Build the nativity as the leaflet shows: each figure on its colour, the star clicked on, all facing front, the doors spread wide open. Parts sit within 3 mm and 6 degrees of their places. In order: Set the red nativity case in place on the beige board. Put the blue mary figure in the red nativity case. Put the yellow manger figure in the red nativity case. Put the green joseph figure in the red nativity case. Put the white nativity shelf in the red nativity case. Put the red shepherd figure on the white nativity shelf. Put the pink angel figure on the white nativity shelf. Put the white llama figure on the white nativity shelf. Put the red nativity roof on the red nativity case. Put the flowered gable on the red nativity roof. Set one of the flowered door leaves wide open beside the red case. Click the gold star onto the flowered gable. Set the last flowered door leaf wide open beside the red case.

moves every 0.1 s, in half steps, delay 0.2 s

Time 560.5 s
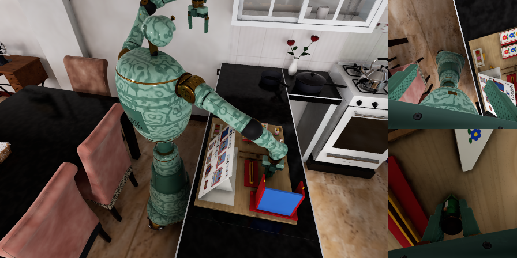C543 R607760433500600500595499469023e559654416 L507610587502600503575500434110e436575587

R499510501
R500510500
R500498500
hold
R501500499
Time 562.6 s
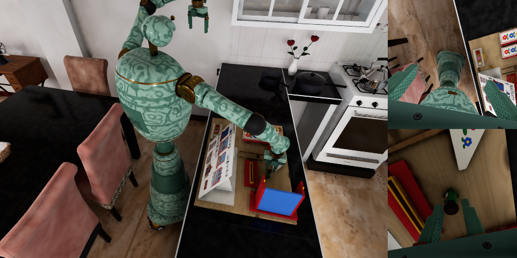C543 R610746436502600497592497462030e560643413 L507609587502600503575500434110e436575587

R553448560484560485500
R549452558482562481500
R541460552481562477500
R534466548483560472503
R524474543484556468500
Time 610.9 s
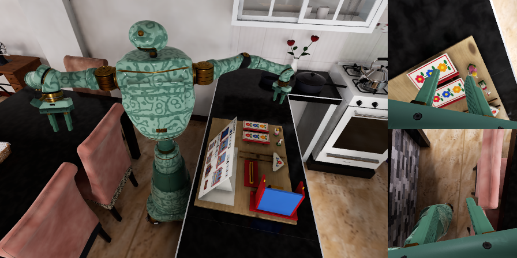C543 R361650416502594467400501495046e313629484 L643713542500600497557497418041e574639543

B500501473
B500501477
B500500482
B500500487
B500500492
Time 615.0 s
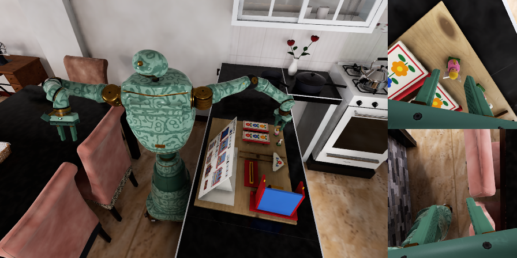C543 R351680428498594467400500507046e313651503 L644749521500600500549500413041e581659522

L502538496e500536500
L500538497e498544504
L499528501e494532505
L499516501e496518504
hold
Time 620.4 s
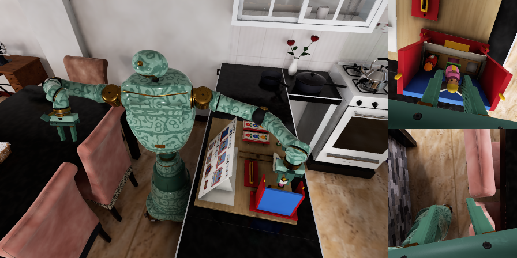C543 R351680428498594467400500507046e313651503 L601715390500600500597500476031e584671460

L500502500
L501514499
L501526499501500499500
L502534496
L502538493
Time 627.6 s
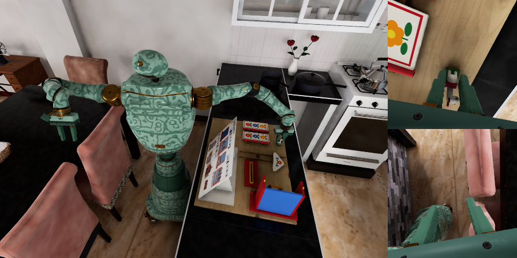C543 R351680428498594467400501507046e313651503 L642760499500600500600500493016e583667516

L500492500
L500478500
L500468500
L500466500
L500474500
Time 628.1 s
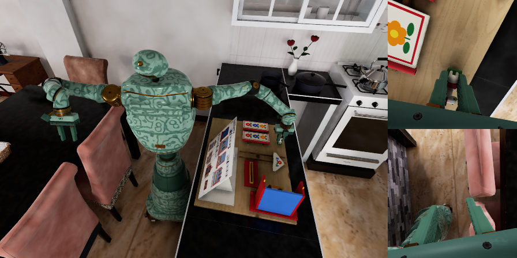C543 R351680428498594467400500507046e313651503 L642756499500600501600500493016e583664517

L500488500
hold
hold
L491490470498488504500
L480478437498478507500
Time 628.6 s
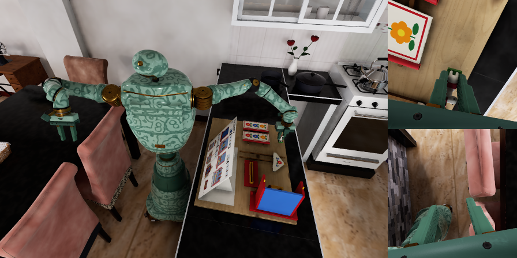C543 R351680428498594467400500507046e313651503 L642753499500600500600500493016e583662518

L472468408498470510500e509480475
L467464391498464513500e513486467
L465462385499460514500e511488462
L466462384501462513500
L466462384501462510500
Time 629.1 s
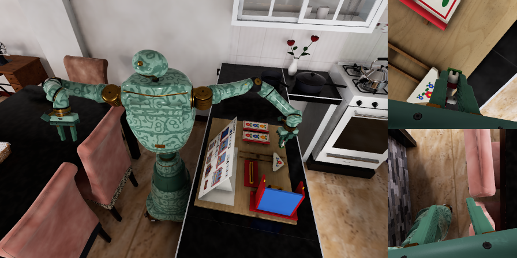C543 R351680428498594467400500507046e313651503 L635745475491600498597509521016e585658511

L466462384503460509500
L466460384504460507500
L466460384505462506500e509508445
L467462386506460503500e509518442
L469462384504460502500
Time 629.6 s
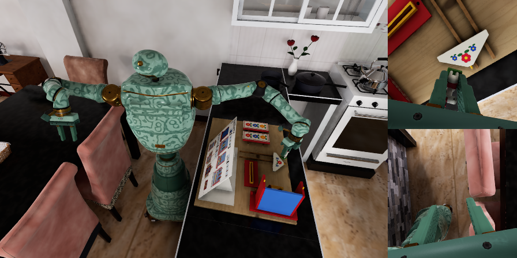C543 R351680428498594467400500507046e313651503 L626735445485599497583514554016e588657497

L467462386506460500500
L467462386504460499500
L470462386503458497500
L470462386504458496500
L470464386503456494500
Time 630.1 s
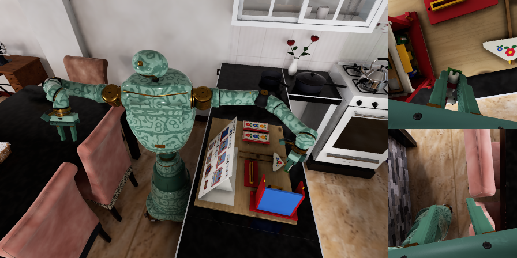C543 R351680428498594467400500507046e313651503 L618725414487599496557510582016e589662478

L472466390502458493500
L476470410500466494500
L483476434502474496500
L491488467500486497500
L498496489
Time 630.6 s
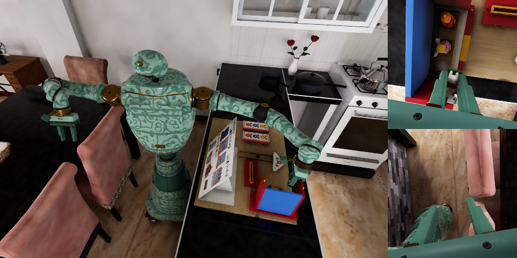C543 R351680428498594467400500507046e313651503 L611717389493600495527507596016e583666456

hold
hold
L500514500499500499500
L501528499496498498500
L501538499493498498500
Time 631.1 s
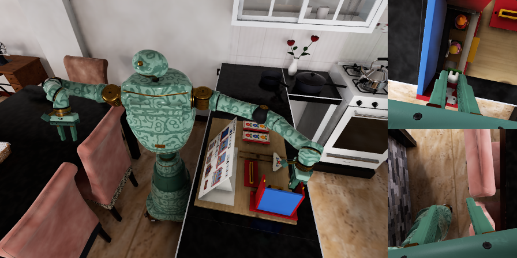C543 R351680428498594467400501507046e313651503 L611718387494600495525507597016e582666455

L501540499493498498500
L500536497
L500528497496500498500
L499516499
hold
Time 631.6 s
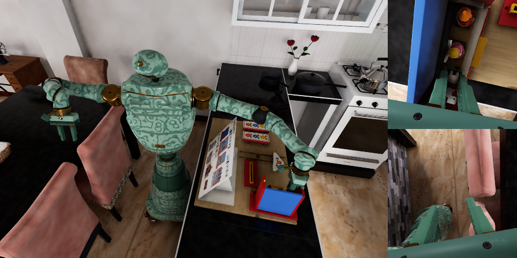C543 R351680428498594467400501507046e313651503 L611728386496599490524511596016e583669457

hold
hold
L500500500
L501502499
L503506497
L503508497499498499500
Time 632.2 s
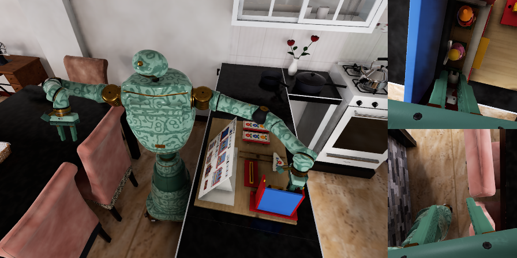C543 R351680428498594467400500507046e313651503 L611728386496599489524511596016e583669458

L502508496
L502506496
L502508496
L501508499
L501508499
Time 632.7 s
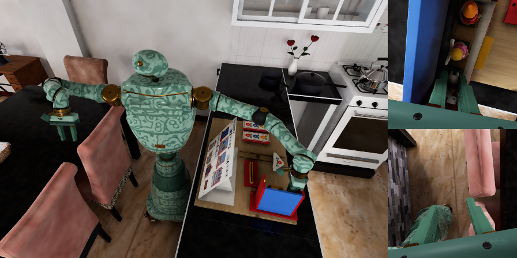C543 R351680428498594467400500507046e313651503 L612731385497599489523512597016e583670456

L501508499
L500510500
L500510500
L500508500
L500500500
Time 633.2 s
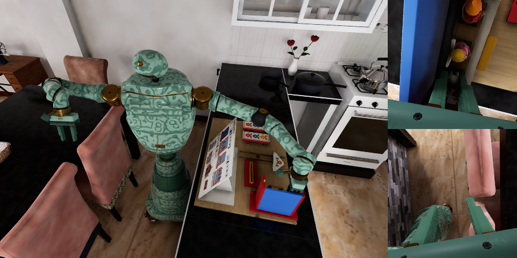C543 R351680428498594467400501507046e313651503 L612733385497599489523512597016e582671456

hold
hold
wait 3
L500500500500500500510
hold
hold
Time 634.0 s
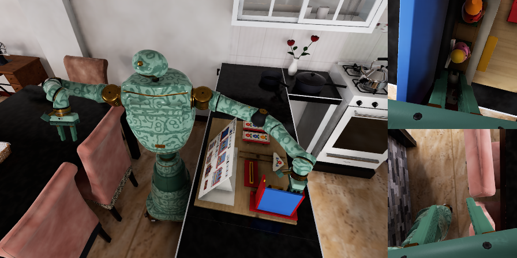C543 R351680428498594467400501507046e313651503 L612733385497599489523512597016e582671456

L499488501
L498470504
L501452507
L503440509
L502430511
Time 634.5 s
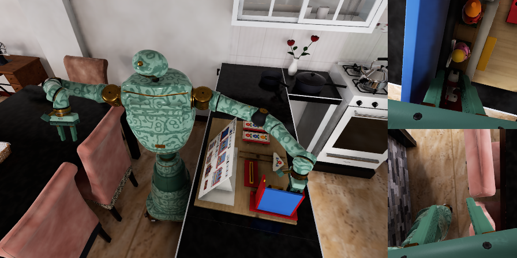C543 R351680428498594467400500507046e313651503 L612730385497599489523512597026e583669457

L501424516500504500500
L493444528499516499500
L480478546496532496500
L469514564495548494500
L460538578493560493500
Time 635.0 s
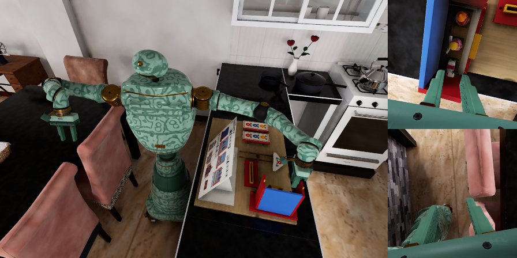C543 R351680428498594467400500507046e313651503 L611714390497599488531513594026e586664466

L454550583492564491500
L452554586492566491506
L452556586492568491500e497470590
L452556586492568491504e491476585
L452556586490566490500e487478577
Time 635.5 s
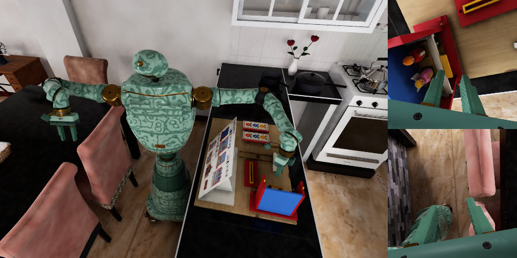C543 R351680428498594467400501507046e313651503 L601724410497599483577513563032e589656492

L453556587492566488503e485478572
L454554586491566487500
L454554583491564487505
L461546572493554490500
L470534555495542491500
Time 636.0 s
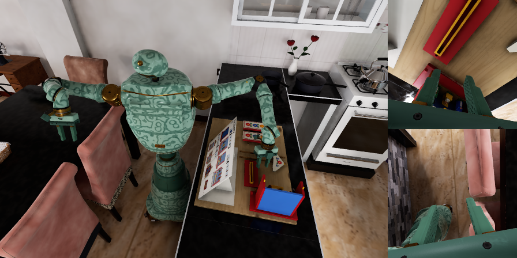C543 R351680428498594467400501507046e313651503 L588739433496597477600506507044e585650510

L483520532497524494500
L492508512
hold
L500500500500500500500
hold
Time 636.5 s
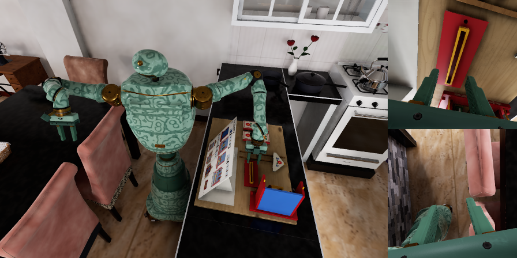C543 R351680428498594467400500507046e313651503 L583745443495597475598500481044e583648514

hold
L504508496501500501500
L509520489
L506534483501500501500
L502546485501500501500
L498550486e512530469
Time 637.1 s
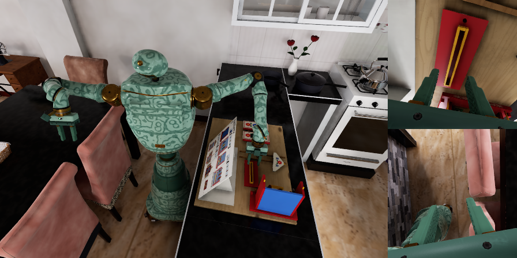C543 R351680428498594467400501507046e313651503 L584749441494597475598501481044e585650511

L496550487
L498540489
L499530493
L499518496
hold
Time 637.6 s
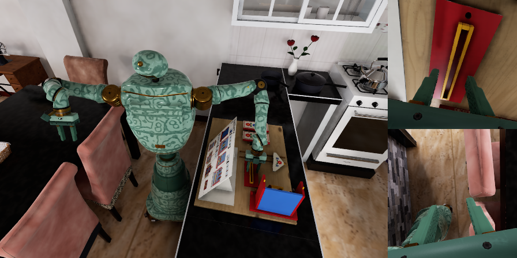C543 R351680428498594467400501507046e313651503 L583761438494597476598501480044e587656502

L500502500
L500500500500500500465
hold
hold
hold
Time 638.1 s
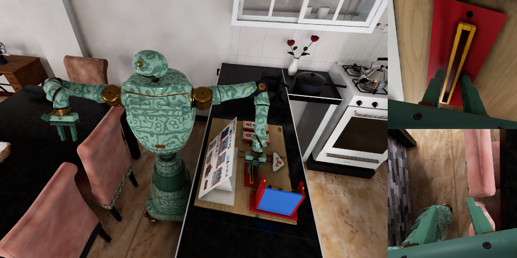C543 R351680428498594467400501507046e313651503 L583762437494597476598501480018e588657501

hold
L499488501
L499474501
L500468500
L500468500
L500476500
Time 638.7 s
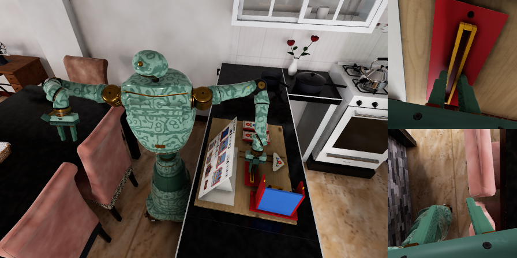C543 R351680428498594467400500507046e313651503 L583758438494597476598501481018e587655504

hold
hold
hold
L516482496503482497500
L533464494506464497500
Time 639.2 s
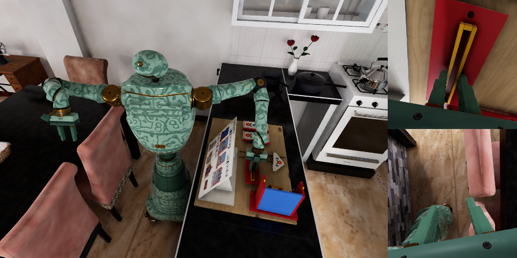C543 R351680428498594467400500507046e313651503 L583755438494597476598501481018e586654505

L546448490509448497500
L554438485509438495500e498496504
L556430478507432493500e500496500
L553424472506432492500e503498489
L549420465503432492500
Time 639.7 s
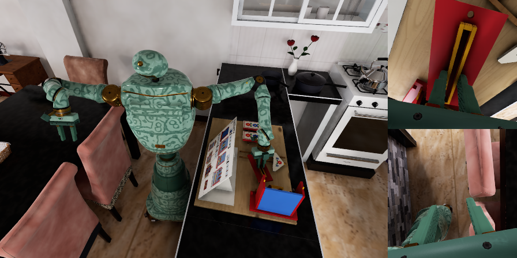C543 R351680428498594467400500507046e313651503 L595741434508598483596497528018e586652507

L547416456497432491500
L540412449495432491500
L533408439493432493500
L523406427490434495500
L513412420489438500500
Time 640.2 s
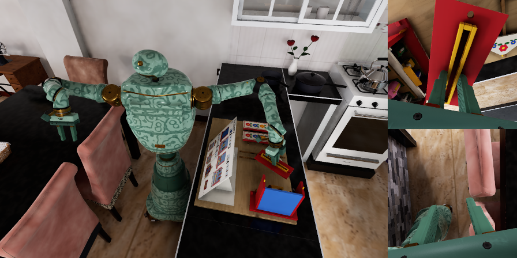C543 R351680428498594467400500507046e313651503 L607719422523597491561493579018e588652498

L501432422490450501500
L493458428493464504500
L491486446496480501500
L493504466
L496508484
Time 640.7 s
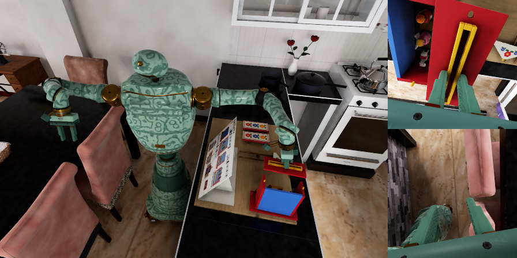C543 R351680428498594467400500507046e313651503 L607704403525597494525500597018e589659479

L499502496
hold
hold
L496500487
L493500471
L489500461500498500500
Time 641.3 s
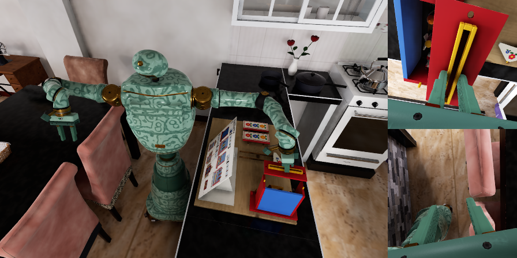C543 R351680428498594467400500507046e313651503 L607705401526596494525500597018e588661476

L486500456
L486500456
L487500457
L490504466
L494508476
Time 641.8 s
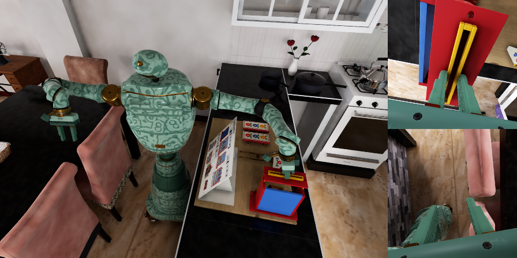C543 R351680428498594467400500507046e313651503 L604706390525597494524500597018e586666463

L498506489500498500500
L499502499
hold
hold
hold
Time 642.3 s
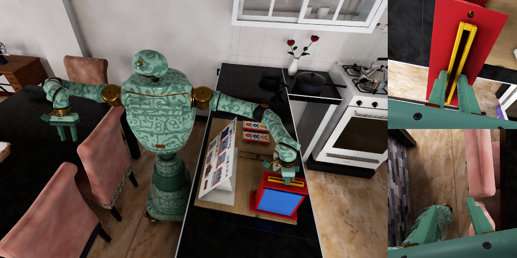C543 R351680428498594467400500507046e313651503 L602707386525597494523500597018e584667460

hold
L500500500
L500504500
L499508501
L499508501
L500508500
L500508500499500499500
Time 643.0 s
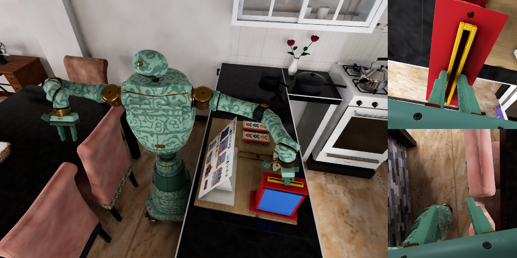C543 R351680428498594467400500507046e313651503 L602708386525597494523500597018e584668460

L500510500
L500510500
L500508500
L500506500
L500504500
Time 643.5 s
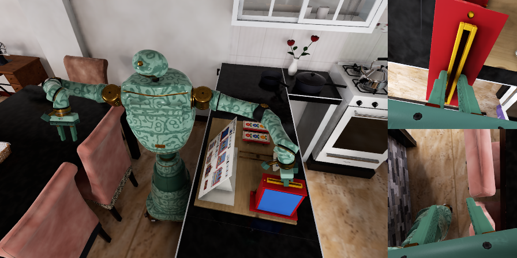C543 R351680428498594467400500507046e313651503 L602711386526596494524500597018e585668461

hold
hold
L500498500500500500500
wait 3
L500500500500500500514
hold
hold
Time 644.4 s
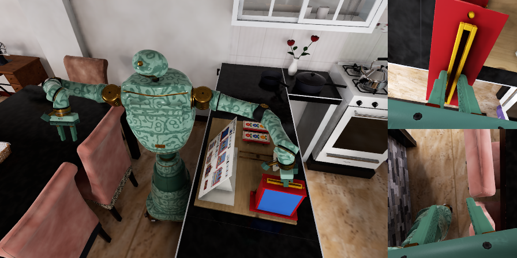C543 R351680428498594467400500507046e313651503 L602712386525597494524500597027e585668461

hold
L499494501
L494480503
L491468505501504499500
L494462511504512499500
L501466521510526502500
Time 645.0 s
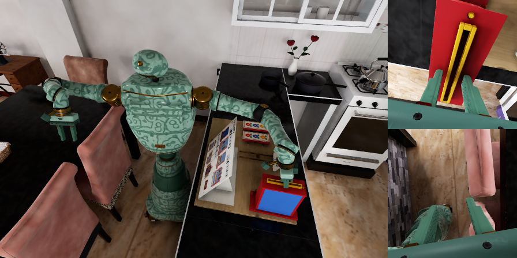C543 R351680428498594467400500507046e313651503 L602709386525597494524500597032e585667461

L510476532517544503500
L518488537523556504500
L523494542524562505500
L522498545522564506500
L524498546521564508500
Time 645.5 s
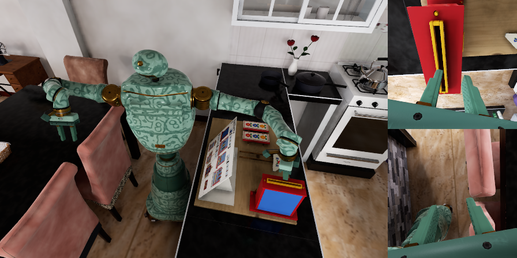C543 R351680428498594467400500507046e313651503 L604703393522598499556488582032e586664465

L524502546521566508497
L524504546519566509500
L524506546518566511500
L524510546517566512500
L525514548515566513500
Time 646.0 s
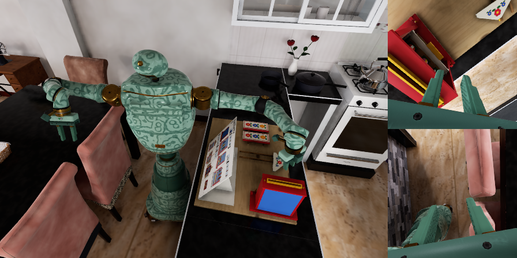C543 R351680428498594467400501507046e313651503 L610703405516599506593483533029e588661473

L526518549512566513500
L526524549511566515496
L526530549511566515500
L526536549508566514500
L529542549507566513500
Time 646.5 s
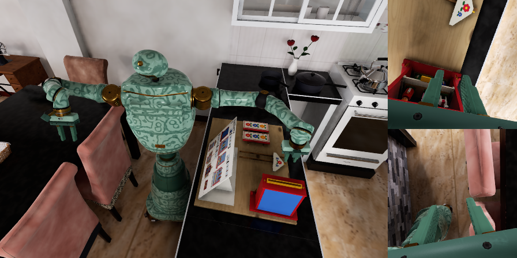C543 R351680428498594467400501507046e313651503 L617708418508599511596495472025e589659481

L528548551505568514500
L529556552505568514500
L531562553504566513496e499502525
L532568552500566511500
L532574552500568511500
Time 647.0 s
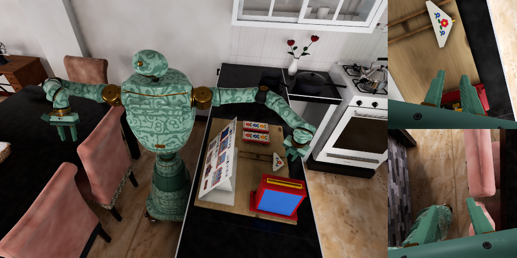C543 R351680428498594467400501507046e313651503 L624721431503599514562509422023e589657488

L532582555500568508500
L533586554498568507497
L535590555498568507500
L531584551498562504500
L525568539499550501500
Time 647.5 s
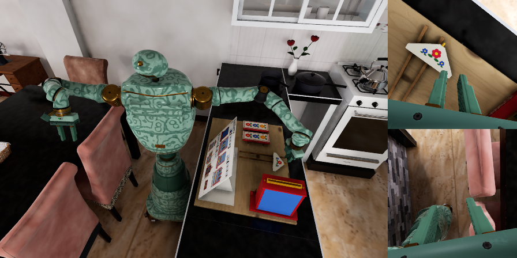C543 R351680428498594467400501507046e313651503 L633743445501599512504512401018e589659489

L517546528500534500500
L509522513500516500500
hold
hold
hold
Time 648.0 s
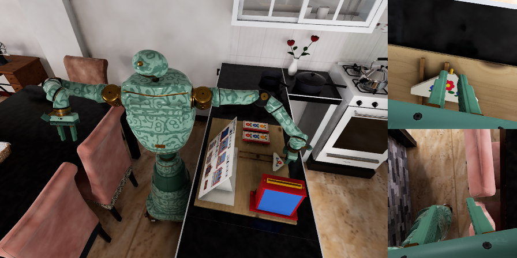C543 R351680428498594467400501507046e313651503 L638756453503599511471512405018e589662486

hold
L499500501
L499504501
L499508501
L499510501
L499512501
L499512501
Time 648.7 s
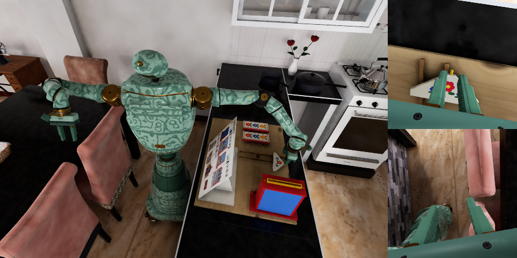C543 R351680428498594467400500507046e313651503 L638757453503599511472512405018e589663485

L497510500
L497510503500502500500
L498510504
L500510503
L500510500
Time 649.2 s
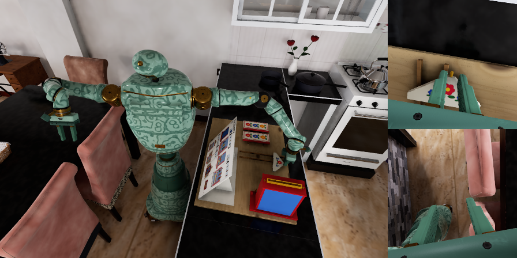C543 R351680428498594467400501507046e313651503 L637761454503599511471512405018e589664484

L500508500
L500506500
L500504500
L500500500
hold
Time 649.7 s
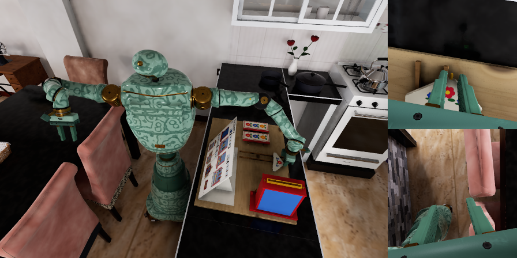C543 R351680428498594467400501507046e313651503 L637762454503599511471512405018e589665483

hold
hold
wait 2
L499498501499500501500
L499498501499498501482
hold
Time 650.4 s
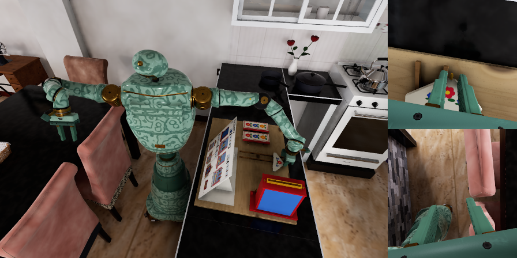C543 R351680428498594467400500507046e313651503 L637762454503599511471511405018e589664483

L499500501
hold
L500496500
L500484500
L501472501
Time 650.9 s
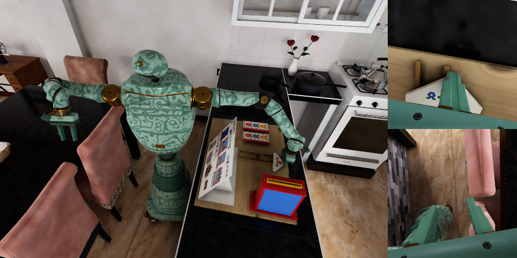C543 R351680428498594467400500507046e313651503 L637762454502599511471511405000e589664484

L501466501
L499470501
L500482500
L500492500
hold
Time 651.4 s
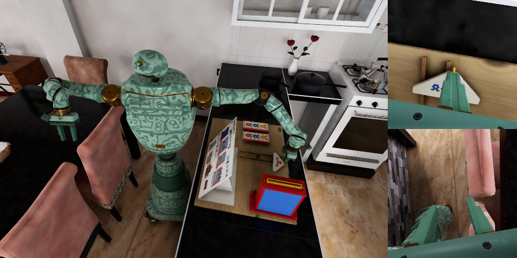C543 R351680428498594467400500507046e313651503 L637755454503599511471511405000e589661488

hold
L500500500500500500518
hold
hold
hold
